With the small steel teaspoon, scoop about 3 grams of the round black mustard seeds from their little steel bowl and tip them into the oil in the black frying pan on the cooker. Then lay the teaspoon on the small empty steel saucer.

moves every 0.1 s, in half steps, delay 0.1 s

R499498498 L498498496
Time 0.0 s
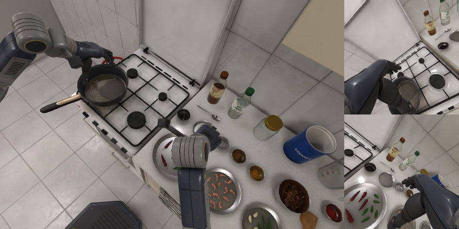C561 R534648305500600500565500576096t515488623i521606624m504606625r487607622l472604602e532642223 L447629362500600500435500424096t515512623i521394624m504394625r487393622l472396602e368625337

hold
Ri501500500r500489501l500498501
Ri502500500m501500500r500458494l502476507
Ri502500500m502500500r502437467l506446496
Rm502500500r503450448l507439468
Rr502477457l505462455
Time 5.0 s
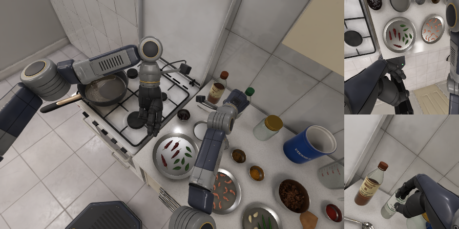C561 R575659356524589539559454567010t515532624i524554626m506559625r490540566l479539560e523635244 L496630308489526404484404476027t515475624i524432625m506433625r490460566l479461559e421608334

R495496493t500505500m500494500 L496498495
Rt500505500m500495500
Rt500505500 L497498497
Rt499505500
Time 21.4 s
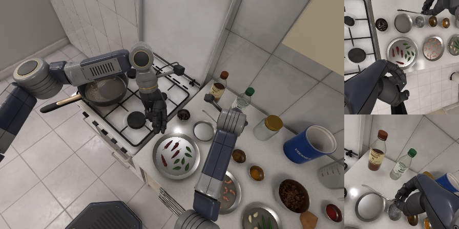C561 R565664332490599506576503565000t516538623i524551625m506551625r490543556l478542551e526636240 L501641315504546411468416455027t515475624i524432625m506433625r490460566l479461559e413611337

R452490457486478519500 L512522514517492482500
R453490459486478519500 L511522517517492482500
R452490457486478519500 L511520517517492484500
R452490457486478519500 L512520513517494484500
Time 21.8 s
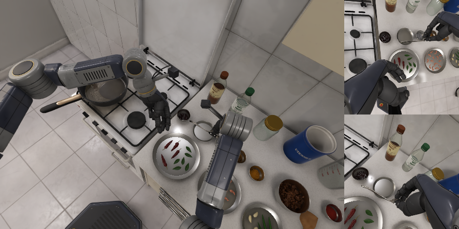C561 R553662321476597491560522577000t516538623i524550625m506551625r490543556l478542551e528637236 L505647320517557420460429442027t515475624i524432625m506433625r490460566l479461559e407614339

R453492459486480519500 L512522508515494485500
R453492459488480518500 L511522500511494489500
R453492459487478516500e507498495 L509522490506496493500
R456492462487480516500 L508520484505498496500e502508499
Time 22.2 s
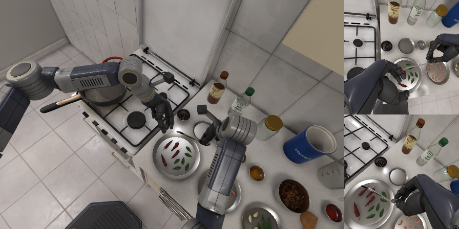C561 R543660313466592479545535582000t516538623i524550625m506551625r490543556l478542551e528638235 L508652321525562426457439434027t515475624i524432625m506433625r490460566l479461559e405617339

R466490469491484515500 L506516483e508500499
R473492476493488509500 L504510483e510500498
R480496482494492507500t503517493i496490495 L501508487
R487498488496496506500 L501506491
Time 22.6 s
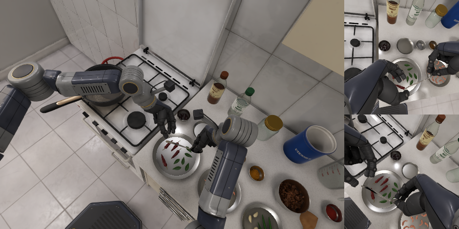C561 R535658306461586468530545584000t516538623i524550625m506551625r490543556l478542551e529639234 L510656318527563427456441432027t515475624i524432625m506433625r490460566l479461559e405618339

R493498494499498503500
hold
hold
hold
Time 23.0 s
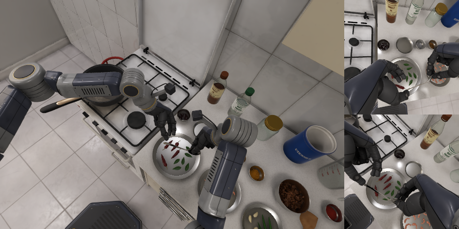C561 R534658304460585465527547584000t516538623i523551625m506551625r490543556l478542551e529639234 L510657317527563427456441432027t515475624i524432625m506433625r490460566l479461559e406618339

hold
L497498499
hold
hold
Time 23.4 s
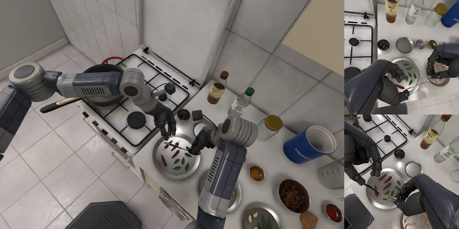C561 R534658304460585465527547584000t516538623i523552625m506551625r490543556l478542551e529639234 L510657317527563427456441432027t515475624i524432625m506433625r490460566l479461559e406618339

L500502494499502503500t500499500
L504506488499504503500t500497500i500502500m500501500
L507510480500508504500t500499500i500501500
L508512477499508507500t500496500i500502500m500502500
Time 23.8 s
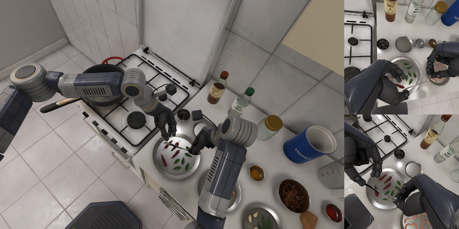C561 R534658304460585465528547584000t516538623i523552625m506551625r490543556l478542551e529639234 L511657316525563427456440433026t515474624i524432625m506433625r490460566l479461559e407618339

L508514477500506504500t500501500i500500501m500500501
Rt502515494i498488495 L505514481i500499500m500499500
L501508487i500499500
L499504492500500500500
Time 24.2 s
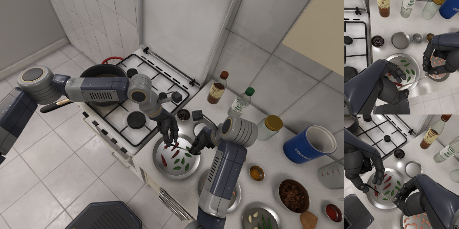C561 R534658304460585466528547584000t516538623i523551625m506551625r490543556l478542551e529639234 L512661312519564425455438436024t515473624i524433626m506433625r490460566l479461559e411620338

L498502494
hold
Rt502514495i496491496m500494497 L499498498
Lt500497500i500504500m500503500
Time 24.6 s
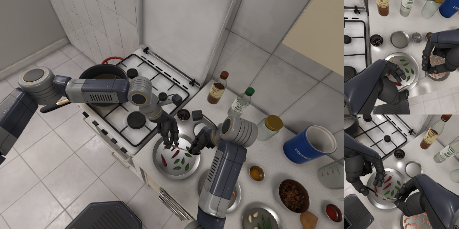C561 R534658304460585466528547584000t516538623i525550625m506551625r490543556l478542551e529639234 L512661311519564425455438436026t515474624i524433625m506433625r490460566l479461559e411620337

Rt502511497i497492497m500496498 Lt500496500i500505500m500504500
Li500506500m500504500
Rt502511496 Lt500497500i500506500m500504500
Lt500497500i500506500m500504500
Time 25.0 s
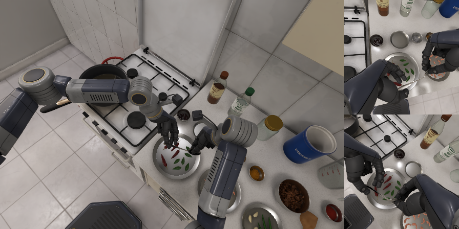C561 R534658304460585466528547584000t516537624i523551625m506551625r490543556l478542551e529639234 L513661311519564425455438436017t515470624i524438626m506437625r490460566l479461559e411620337

Lt500497500i500506499m500504500
Lt500497500i500506499m500504500
Lt500497500i500505500m500504500
Lt500497500m500504500
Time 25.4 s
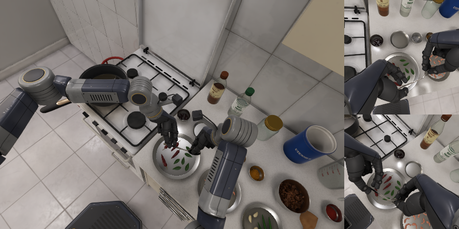C561 R534658304460585466528547584000t516537623i523551625m506551625r490543556l478542551e529639234 L513661311519564425455438436009t515467624i524445625m506441625r490460566l479461559e411620337

Lt500496500i500503500m500504500
Lm500504500
Lt500496500m500505500
Lt500498499m500500499
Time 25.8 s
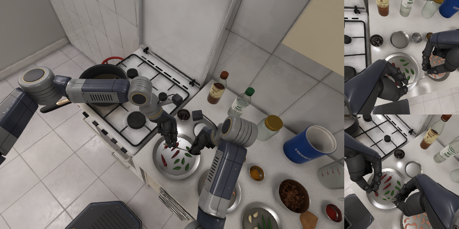C561 R534658304460585466528547584000t516537623i523551625m506551625r490543556l478542551e529639234 L513661311519564425455438436001t515463624i524448625m506446625r490460566l479461559e411620337

Lt500493497i498504498m500502498r500500498l500500499
Lt501487495i498507497m500504497r500500497l500500497
Lt501486495i498507497m500506497r500500497
Lr500500497l501499497
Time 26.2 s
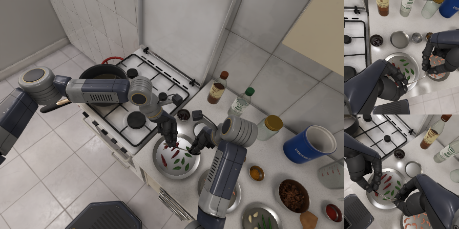C561 R534658304460585466528547584000t516537623i523551625m506551625r490543556l478542551e529639234 L513661311519564425455438436000t515461623i524449625m506448624r490460564l479461558e411620337

Lt501488496r500500497
Li498508498r500500497l501499498
Lr500500497l500500498
hold
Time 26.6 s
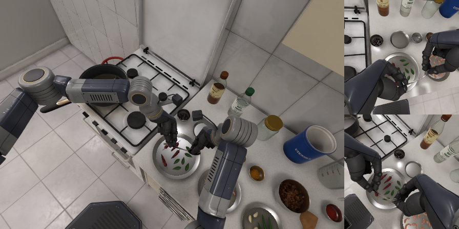C561 R534658304460585466528547584000t516537623i523551625m506551625r490543556l478542551e529639234 L513661311519564425455438436000t515461623i524449625m507448624r490460561l479460555e411620337

Lt501488496i498506497m499505498r500499497l500500498
Ll500499498
hold
Lt501495498i499501499m500500499r500500502l500500501
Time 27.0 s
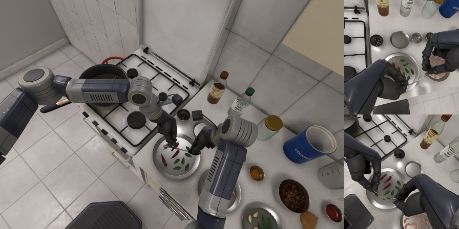C561 R534658304460585465527547584000t516537623i523551625m506551625r490543556l478542551e529639234 L513661311519564425455438436000t515457623i524451625m506450623r491459557l479460552e411620337

Lt500506500i501491501m500492501r500501506l500501503
Lt500513502i501485502m500486502r500501505l501502507
Lt500514502i501488501l500501505
Li499492500r500500502l500500504
